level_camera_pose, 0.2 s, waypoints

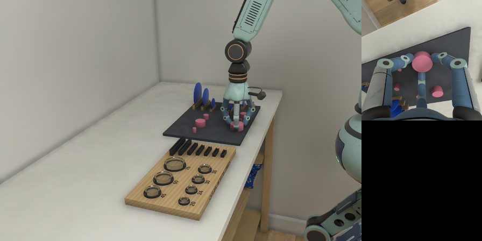R 175 471 1113, 0 100 0, -95 0 -32, 42, tips 0 -28 147, 26 15 147, -25 14 147. Base. Camera 504, -2 38 93, 100 4 0
R544618528500600500405500468042t500500500i500500500m500500500 B500500500

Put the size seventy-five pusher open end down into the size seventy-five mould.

R544616528500600500405500468027t500504498i496497498m505497498
